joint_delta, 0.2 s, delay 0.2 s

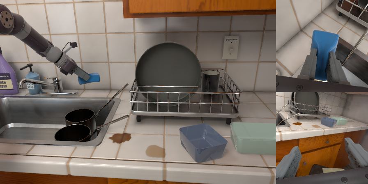R joints 5 26 51 130 -60 -100 136, 332 -19 108, 58 81 -7, 77 -53 35, 94. L joints 86 41 10 76 63 39 76, 226 767 138, 59 41 -69, 51 -86 -7, 25. Torso joints 727. Camera 613 -252 472, -12 92 -37, 99 12 -3

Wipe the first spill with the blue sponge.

R502500500500498501500500 L486460521543532472479498
